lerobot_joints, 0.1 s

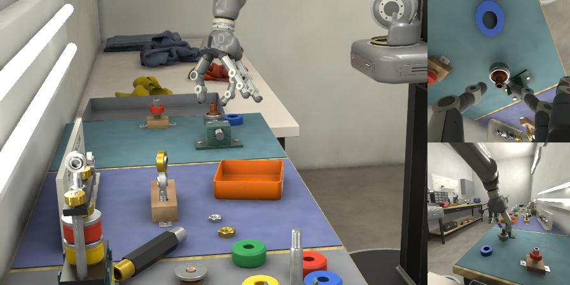R joints 29 32 43 114 -24 32 -122, 603 126 957, 21 26 -94, -70 71 4, 49, tips 0 -37 176, 30 122 159, 0 36 178, -30 125 156. Torso joints 770. Camera 839 1960 1399, -12 -95 -29, -99 14 -3
{"j1.pos": 28.8, "j2.pos": 31.9, "j3.pos": 42.5, "j4.pos": 113.9, "j5.pos": -24.4, "j6.pos": 32.3, "j7.pos": -122.4, "grip.pos": 32, "thumb_x.pos": 0.0, "thumb_y.pos": -37.2, "thumb_z.pos": 175.6, "index_x.pos": 30.3, "index_y.pos": 122.1, "index_z.pos": 159.3, "middle_x.pos": 0.0, "middle_y.pos": 35.5, "middle_z.pos": 177.7, "ring_x.pos": -30.3, "ring_y.pos": 125.1, "ring_z.pos": 156.4, "t1.pos": 770.0}

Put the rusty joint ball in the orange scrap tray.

{"j1.pos": 28.1, "j2.pos": 33.3, "j3.pos": 41.8, "j4.pos": 114.6, "j5.pos": -24.9, "j6.pos": 30.3, "j7.pos": -122.0, "grip.pos": 33, "thumb_x.pos": 0.0, "thumb_y.pos": -37.4, "thumb_z.pos": 175.6, "index_x.pos": 30.3, "index_y.pos": 124.6, "index_z.pos": 157.0, "middle_x.pos": 0.0, "middle_y.pos": 35.6, "middle_z.pos": 177.6, "ring_x.pos": -30.3, "ring_y.pos": 125.2, "ring_z.pos": 156.3, "t1.pos": 770.0}
